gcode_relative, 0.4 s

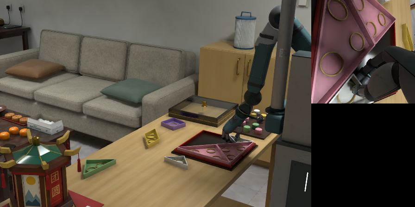R 12 377 28, 41 3 -91, -67 69 -28, 10, tips 15 33 125, 21 58 126, 4 58 126. Base. Camera -1696 -301 834, 79 51 -33, 55 -84 1

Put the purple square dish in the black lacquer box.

G91 G1 X0.1 Y0.0 Z10.1 A0.0 B0.0 C0.0 S14.0
M100 (thumb) 0.8 2.4 0.0
